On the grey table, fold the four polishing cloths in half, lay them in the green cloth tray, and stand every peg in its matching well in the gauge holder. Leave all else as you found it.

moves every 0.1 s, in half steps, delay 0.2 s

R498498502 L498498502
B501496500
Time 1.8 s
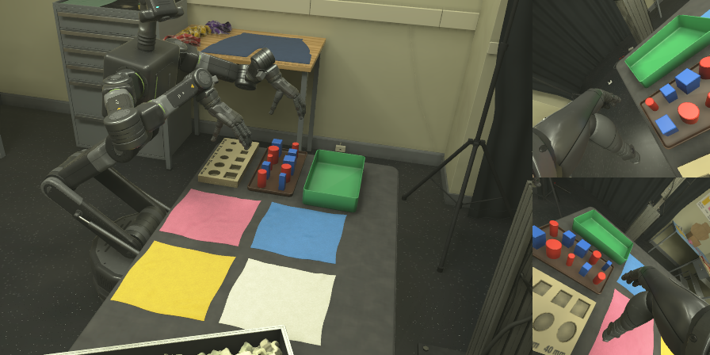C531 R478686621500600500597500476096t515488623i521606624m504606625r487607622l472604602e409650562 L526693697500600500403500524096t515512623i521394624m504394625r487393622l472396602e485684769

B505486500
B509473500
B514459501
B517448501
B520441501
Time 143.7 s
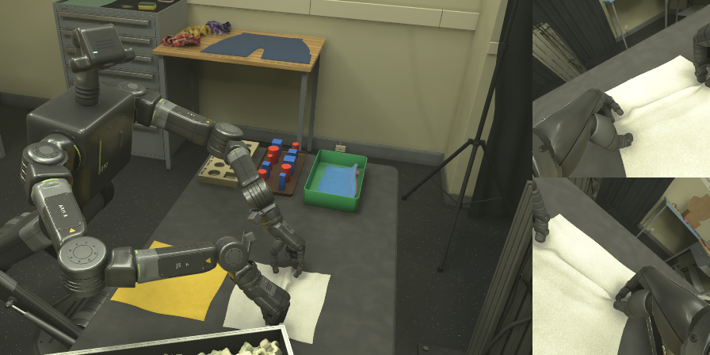C531 R512727466499600502597501475000t514539625i516554626m506545563r490543556l478542551e414672447 L522727511493597477403499525025t515481624i515426625m507456574r490459566l479461559e474677603

hold
Lt500495500i500504500
hold
Lt500494500i500505500
Lt500494500i500505500
Lt500494500i501506500
Lt500494500
Lt500494500i501502500
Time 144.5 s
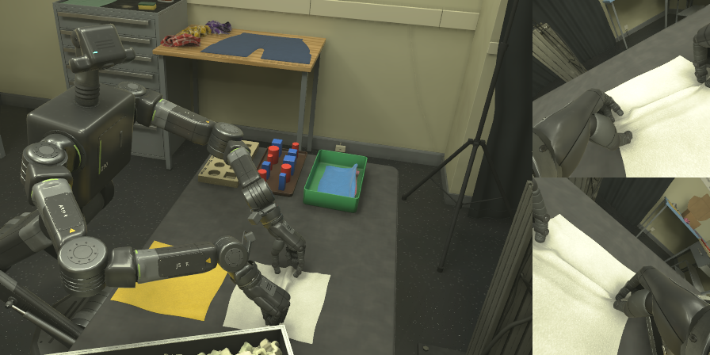C531 R512727466499600502597501475000t514539625i516554626m506545563r490543556l478542551e414672447 L522727511493597477403499525019t515476625i515428626m507457574r490459566l479461559e474677603

Lt500493499
L498506502t500493499
Lt500495499i500505499
Lt500493498i500510498m500500498r500500499l500500499
L496508501t501489496i502515496m500500497r500500497l501500497
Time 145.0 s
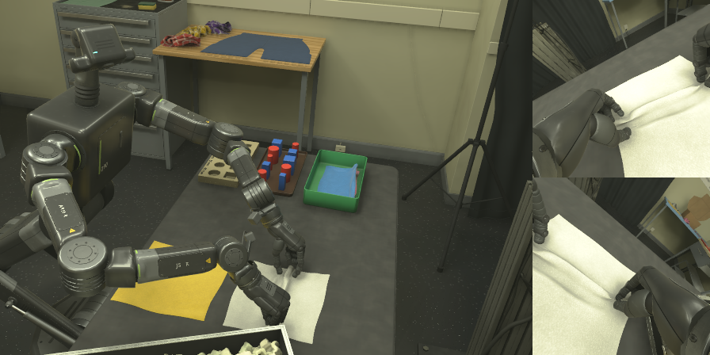C531 R512727466499600502597501475000t514539625i516554626m506545563r490543556l478542551e414672447 L522727511493597477403499525011t515469624i516430626m507457574r490459566l479461559e474677603

Lt501488496i502514496m500500497
Li501508498m500500497r500500497l501499497
Lm500500497r500500497
Lt500495499i500503500m500500497l500500498
Li500504499m500500497r500500497l500500498
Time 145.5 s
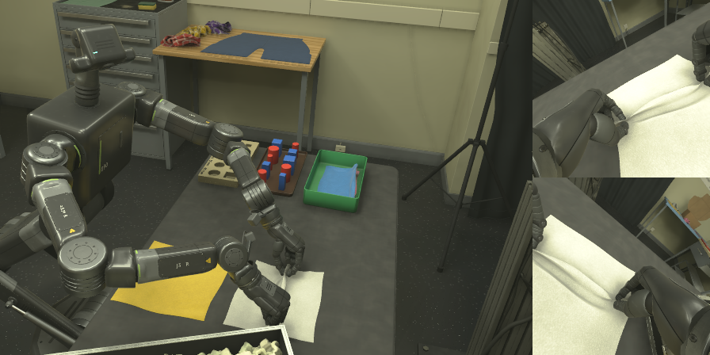C531 R512727466499600502597501475000t514539625i516554626m506545563r490543556l478542551e413672447 L522728511493597477403499525000t516460621i517444622m507456569r490459561l479460556e474678603

Lt500494499m500500497l500500498
Lt500493498i501506498m500500497r500499497l500499498
Lm500500497l500499498
Lm500499498
Lm500499498r499499499l500499499
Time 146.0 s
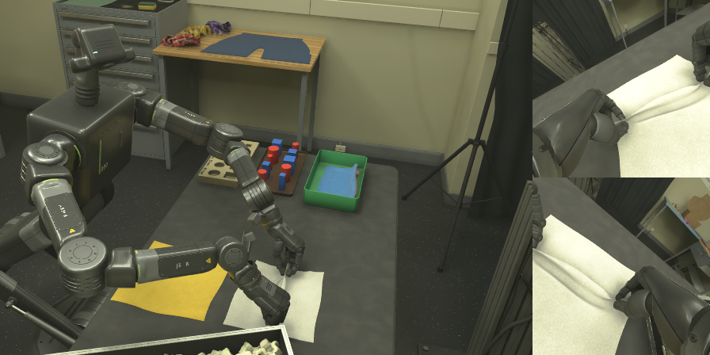C531 R512727466499600502597501475000t514539625i516554626m506545563r490543556l478542551e413672447 L522728511493597477403498525000t516459622i517444623m507456564r490459557l478459552e474677603

Ll500499499
Lr500499499
Lr500499499
R498502500 L501498504
R496496501 L501492504
R496486501 L500482502
R496476501 L500472502500500498500
R496470503 L498466502
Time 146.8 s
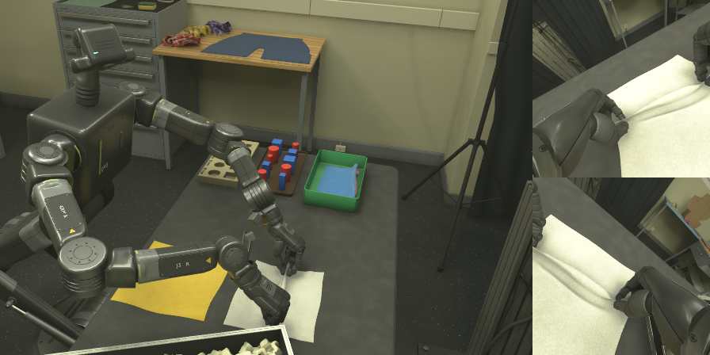C531 R512727466498600501597502475000t514540625i516554626m506545563r490543556l478542551e413672447 L522727511492597477403498525000t516459622i517444623m507455563r490457556l478458551e474677604

R495470503 L499468504
R496472503 L498470502
R498472502 L500474502
R498476502 L500476500
R496482501 L498480502
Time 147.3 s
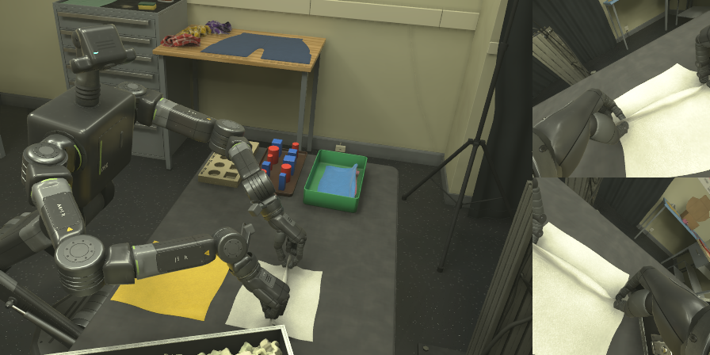C531 R511719466499600501597502475000t514540625i516554626m506545563r490543556l478542551e413670446 L523719511493597477403499525000t516459622i517444623m507455563r490457556l478458551e475674604

R496490501
hold
hold
R500498502
hold
hold
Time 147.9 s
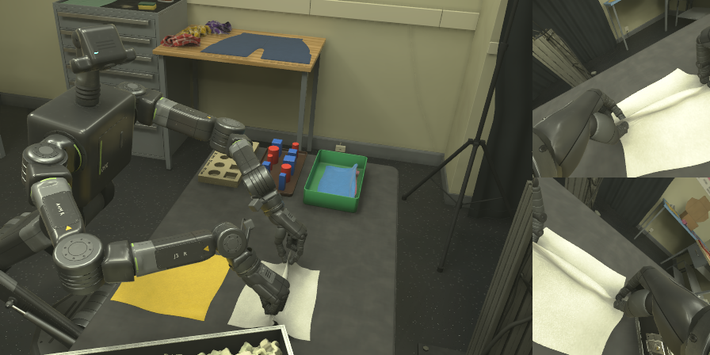C531 R511718466499600501597502475000t514540625i516554626m506545563r490543556l478542551e413669446 L522718511493597477403499525000t516459622i517444623m507455563r490457556l478458551e475673604

hold
R498492502 L498492502
R498484502 L498484502
R498474502502500498500 L498474502
R496468503 L498468502
R496460503 L498462502502500498500
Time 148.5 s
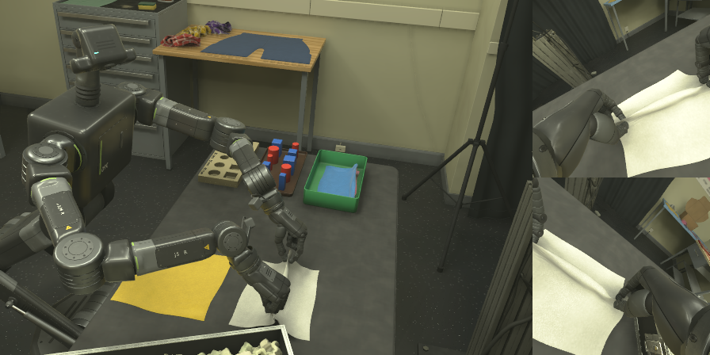C531 R511716466499600502597501475000t514540625i516554626m506545563r490543556l478542551e413668446 L522715511493597477403499525000t516459622i517444623m507455563r490457556l478458551e476672604

R499452504502500500500 L498456502e505472495
R499450504504500497500 L498452502
R499450504 L501452504502500500500
R498452502502500498500e502478498 L499452504504500499500
R499452504 L499452504
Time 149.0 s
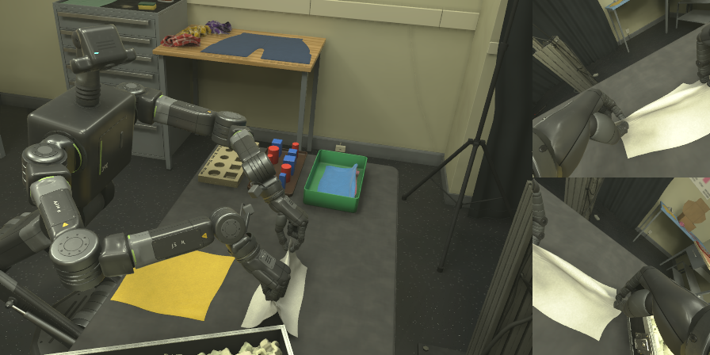C531 R511705466501600504597500475000t514540625i516554626m506545563r490543556l478542551e412665445 L523705511494597478403500525000t516459622i517444623m507455563r490457556l478458551e477666604

R499452504504500497500 L499454506504500497500
R500454508 L500454508
R500456512504500497500 L500456512504502497500
R502456518504500497500 L502456518504500497500
R503456524504500497500 L502458522504500497500
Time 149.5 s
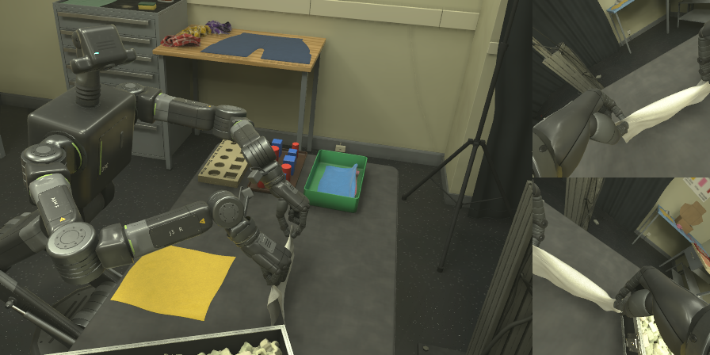C531 R511694467503600506597499475000t514540625i516554626m506545563r490543556l478542551e413660445 L523694513496598481403501525000t516459622i517444623m507455563r490457556l478458551e477660604

R506458527503498495500 L503458526503500495500
R506458531503498495500 L506458529505500495500e503472516
R506460531503500495500 L507460533505500495500
R504466530 L506466529505500495500
R504472528501500496500 L506472527
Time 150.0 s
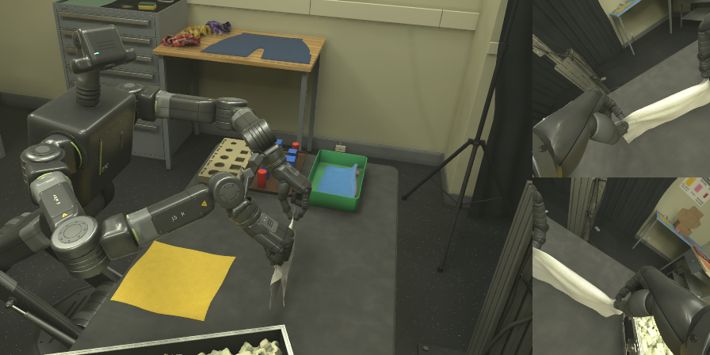C531 R513684474506599509597496475000t514540625i516554626m506545563r490543556l478542551e415657446 L525684519500599485403504525000t516459622i517444623m507455563r490457556l478458551e478654608

R502478522 L502478520504500497500
R503484514502500498500 L501484516
R502490508 L500492508
hold
hold
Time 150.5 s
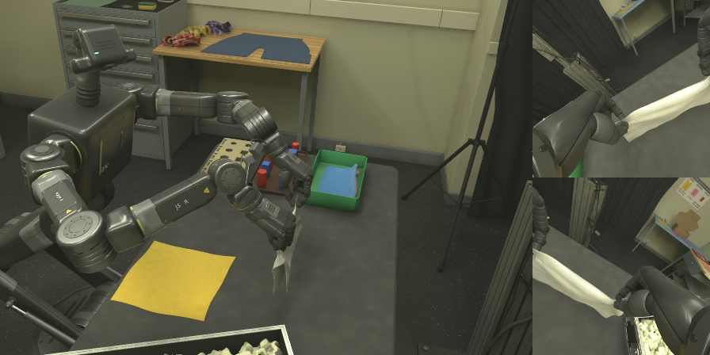C531 R514679478508599510597494475000t514540625i516554626m506545563r490543556l478542551e417656447 L526679523502599487403505525000t516459622i517444623m507455563r490457556l478458551e479651611

hold
hold
B500501500
B500508500
B500519500
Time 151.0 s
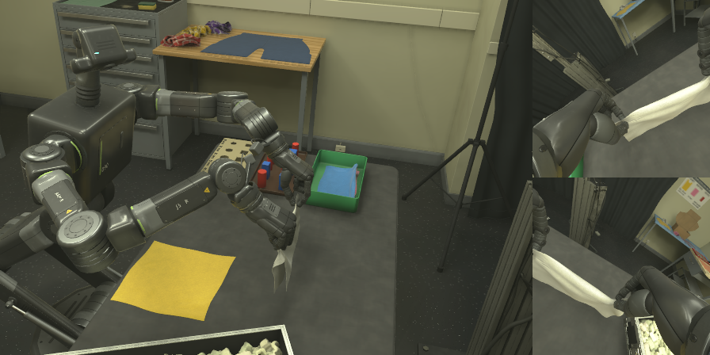C531 R515679478508599511597494475000t514540625i516554626m506545563r490543556l478542551e418656448 L526679523502599487403505525000t516459622i517444623m507455563r490457556l478458551e479651611

B500532500
B500543500
B501553500
B501560499
B501566499
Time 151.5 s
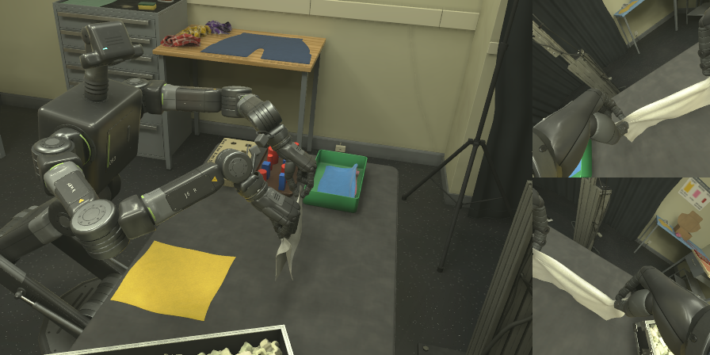C531 R520679498508599510597494476000t514540625i516554626m506545563r490543556l478542551e422656464 L531679543502599487403505525000t516459622i517444623m507455563r490457556l478458551e483651628

B500568499
L496496501 B501570500
B501568500
B501563500
B500557500
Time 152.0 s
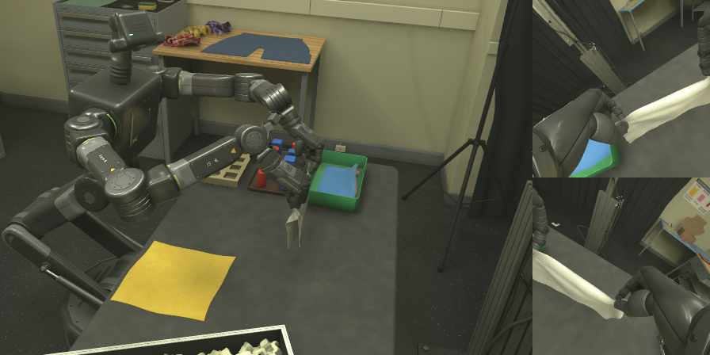C531 R528679532508599510597494475000t514540625i516554626m506545563r490543556l478542551e430656498 L540679577502599487403505525000t516459622i517444623m507455563r490457556l478458551e492651661

B500550499
B500539499
B501528500
B501515500
R497500495
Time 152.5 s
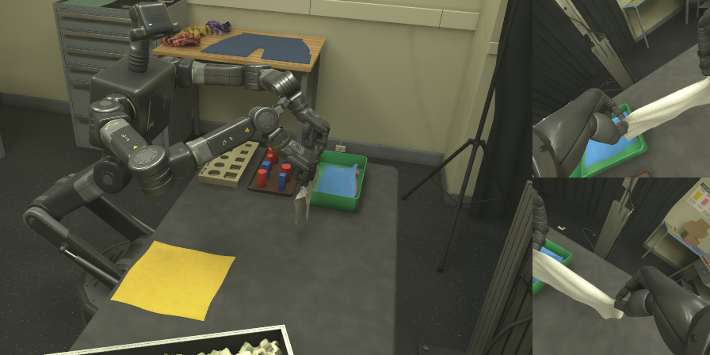C531 R533679552508599510597494475000t514540625i516554626m506545563r490543556l478542551e436656520 L545679598502599487403505525000t516459622i517444623m507455563r490457556l478458551e497651683

hold
hold
hold
hold
hold
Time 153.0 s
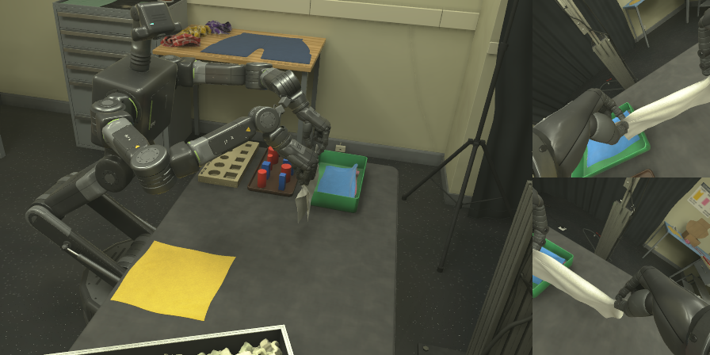C531 R533679551508599511597494475000t514540625i516554626m506545563r490543556l478542551e436656521 L544679596502599487403505526000t516459622i517444623m507455563r490457556l478458551e498651684

hold
hold
hold
hold
hold
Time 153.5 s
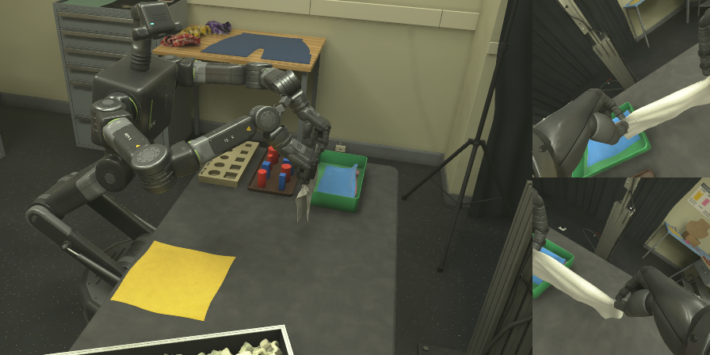C531 R533679551508599510597494475000t514540625i516554626m506545563r490543556l478542551e436656521 L545680597502599487403505526000t516459622i517444623m507455563r490457556l478458551e498651684

R500496510 L500498510
R502496518 L502498518
R504496528 L504498528
R507498533500500498500 L505496534500500498500
R509498543 L509496543
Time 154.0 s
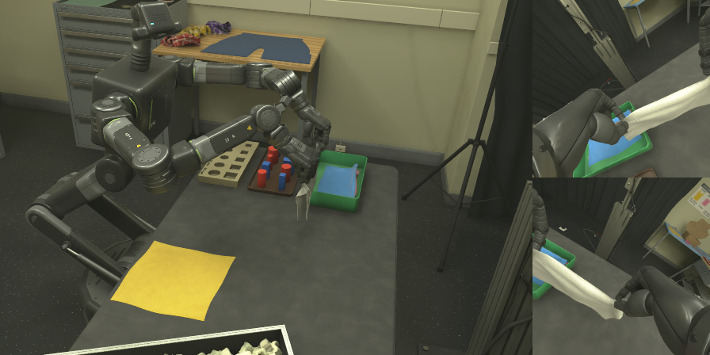C531 R534679555508599511597494475000t514540625i516554626m506545563r490543556l478542551e437656522 L545680600502599487403505526000t516459622i517444623m507455563r490457556l478458551e498652687

R510498551 L510498551
R512498557 L512498557
R512498559498500498500 L512498559500500498500
R512498559 L512498559
R512498559500500498500 L512498561500500498500e497502554
